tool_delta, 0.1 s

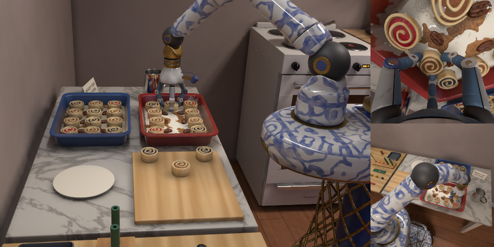R -23 597 1469, 1 100 0, -82 1 -57, 43, tips 0 -30 146, 25 14 146, -25 15 146. Base. Camera 631, 2 41 91, 100 -5 0

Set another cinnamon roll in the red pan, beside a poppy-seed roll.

R500500500500500500511t500496500i506503500m495502500 B500500500
